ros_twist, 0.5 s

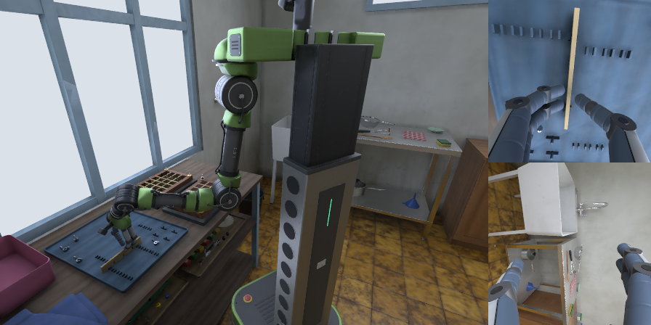R 432 -609 306, 65 -71 -28, 19 -21 96, 126, tips 0 -75 146, 12 74 147, -12 74 147. L 226 639 53, 0 0 -100, 83 56 0, 14, tips 0 16 145, 12 -15 147, -12 -15 146. Base. Camera -654 619 721, 79 -46 -40, -51 -86 -1

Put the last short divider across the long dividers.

right_twist: {linear: {x: 0.000, y: 0.000, z: 0.000}, angular: {x: 0.00, y: 0.00, z: 0.00}}
right_gripper: {position: 0.126}
right_thumb: {thumb_x: 0.000, thumb_y: 0.000, thumb_z: 0.000}
right_index: {index_x: 0.000, index_y: 0.000, index_z: 0.000}
right_middle: {middle_x: 0.000, middle_y: 0.000, middle_z: 0.000}
left_twist: {linear: {x: 0.000, y: 0.000, z: -0.023}, angular: {x: 0.00, y: 0.00, z: 0.00}}
left_gripper: {position: 0.014}
left_thumb: {thumb_x: 0.000, thumb_y: 0.000, thumb_z: 0.000}
left_index: {index_x: 0.000, index_y: 0.000, index_z: 0.000}
left_middle: {middle_x: 0.000, middle_y: 0.000, middle_z: 0.000}
cmd_vel: {linear: {x: 0.000, y: 0.000}, angular: {z: 0.000}}
